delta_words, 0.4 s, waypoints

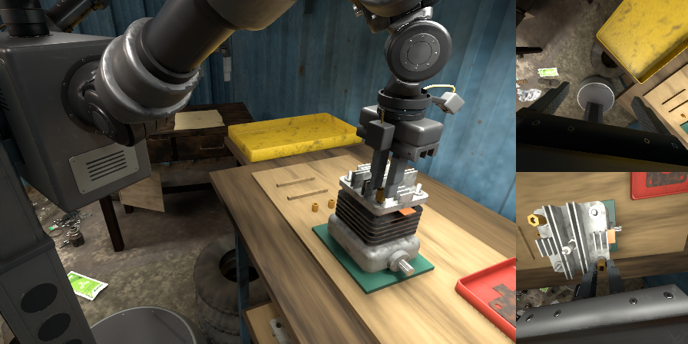R 205 257 421, 0 100 0, 46 0 -89, 19. L -147 195 1023, 0 100 0, 79 0 -61, 110. Camera 1297, 0 48 88, 100 0 0

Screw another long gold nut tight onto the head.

R up 13 away 1 ccw 34 L left 1
